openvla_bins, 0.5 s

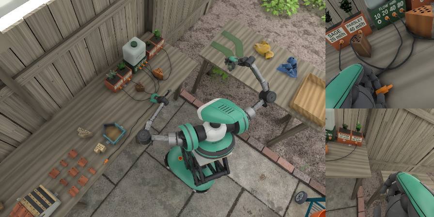R 511 -329 1708, -29 47 83, -34 -87 37, 17, tips 17 24 106, 17 70 108, 6 43 75, -10 40 66, -22 39 59. L -53 -79 1882, 5 25 97, 82 54 -18, 2, tips 18 -33 106, 19 -57 108, 6 -43 72, -10 -40 63, -22 -39 58. Base. Camera 1678, 8 -42 -91

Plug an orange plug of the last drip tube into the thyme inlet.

128 128 128 128 128 128 47 128 128 128 128 128 128 128 128 128 128 128 128 128 128 128 104 99 66 128 130 127 1 128 125 128 128 131 127 128 128 127 128 127 127 129 127 127 128 128 128
